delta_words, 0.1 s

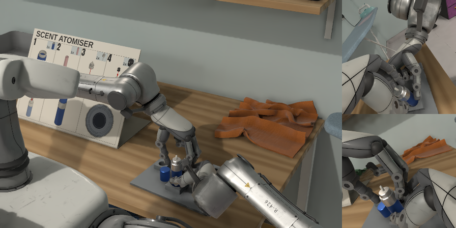R 10 770 1091, -66 51 55, 64 0 77, 11, tips 15 31 134, 17 68 135, 7 48 67, -11 46 60. L 4 729 1096, -2 100 0, -95 -2 32, 33, tips 15 -27 134, 25 -75 136, 7 -75 135, -11 -44 71. Camera 816, -1 47 88, 100 1 0

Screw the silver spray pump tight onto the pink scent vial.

R right 0 close 11t501536485i506467484m500500501r500499501 L right 1 near 2 ccw 25 tipright 1t499500500i500500500m500501500r500500499
